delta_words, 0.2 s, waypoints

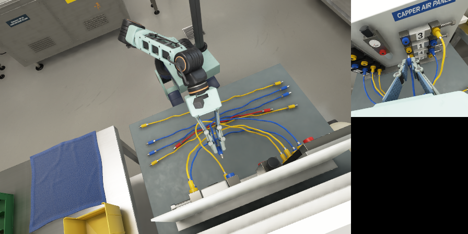R 8 682 228, 23 65 -73, -95 0 -30, 13. Camera 934, -17 88 44, 98 19 0

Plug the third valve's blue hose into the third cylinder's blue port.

R right 10 down 1 near 19 ccw 1 close 13
